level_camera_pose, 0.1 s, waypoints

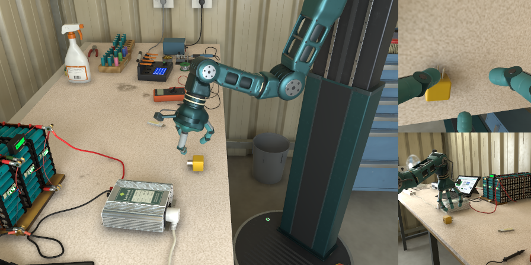R -28 597 903, -6 94 34, 39 -29 88, 63, tips 0 -40 153, 35 20 152, -35 20 152. Camera 687, 0 53 85, 100 0 0
R493649476494594534539471588063t500500500i500500500m500500500

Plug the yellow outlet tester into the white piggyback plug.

R497649474496596529544476586064
